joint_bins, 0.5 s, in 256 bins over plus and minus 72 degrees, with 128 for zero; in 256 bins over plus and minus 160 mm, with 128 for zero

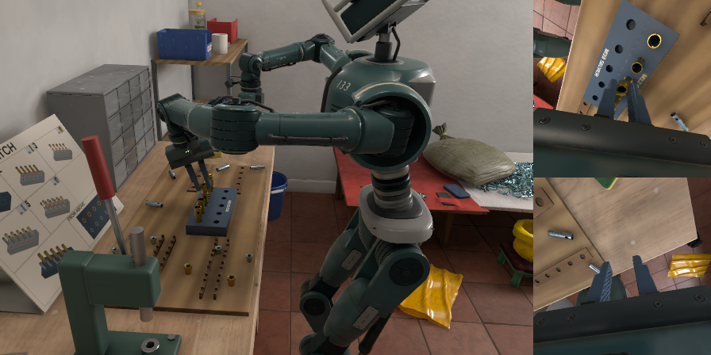R joints 123 75 -124 120 -84 84 57, 373 -339 133, 0 0 -100, -26 -97 0, 32. L joints 96 23 -102 82 -67 87 -19, 457 78 109, -28 -7 -96, 93 25 -29, 17. Torso joints 428. Base. Camera 252 1066 598, 4 -90 -42, -100 -5 3

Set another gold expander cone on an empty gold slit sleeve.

128 128 128 128 128 128 128 74 123 120 129 114 133 134 119 0 128 128 128 128
